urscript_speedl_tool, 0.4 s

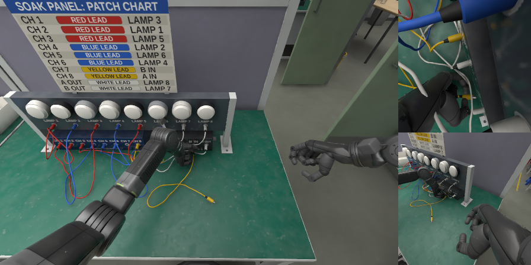R 278 457 278, -46 86 -20, -31 6 95, 13, tips 17 27 106, 17 67 108, 6 44 74, -10 40 66, -21 39 59. L -17 650 487, 80 47 38, 47 -88 10, 0, tips 15 -34 107, 25 -53 108, 7 -46 63, -10 -43 56, -22 -42 51. Base. Head 0 47. Camera 1485, 0 73 68, 100 0 0

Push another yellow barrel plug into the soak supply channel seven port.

speedl(in_tool([0.000, 0.000, 0.000, 0.00, 0.00, 0.00]), a=5) # right
rq_move(221) # right
set_thumb([0.000, 0.000, 0.000]) # right
set_index([0.000, 0.000, 0.000]) # right
set_middle([0.000, 0.000, 0.000]) # right
set_ring([0.000, 0.000, 0.000]) # right
set_little([0.000, 0.000, 0.000]) # right
speedl(in_tool([0.008, -0.016, 0.015, 0.00, 0.00, 0.00]), a=5) # left
rq_move(254) # left
set_thumb([0.000, 0.000, 0.000]) # left
set_index([0.000, 0.000, 0.000]) # left
set_middle([0.000, 0.000, 0.000]) # left
set_ring([0.000, 0.000, 0.000]) # left
set_little([0.000, 0.000, 0.000]) # left
set_base([0.000, 0.000, 0.000])
set_head([0.00, 0.00])
